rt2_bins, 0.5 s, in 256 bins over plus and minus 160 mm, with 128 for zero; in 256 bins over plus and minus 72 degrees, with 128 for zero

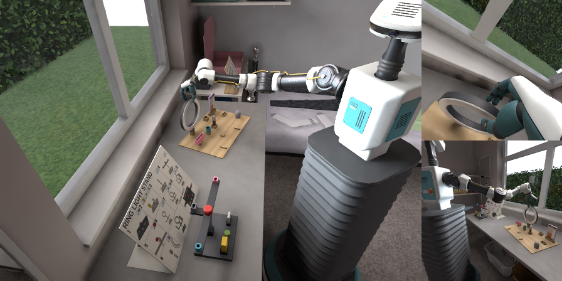R 408 -762 258, 0 0 -100, 61 -79 0, 32, tips 15 24 125, 23 71 126, 6 71 125, -10 40 66, -21 39 59. Base. Camera 828 478 1002, -31 -72 -63, -90 43 -4

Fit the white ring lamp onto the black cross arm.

0 128 128 124 128 128 128 167 128 128 128 128 128 128 128 128 128 128 128 128 128 128 128 128 128 128
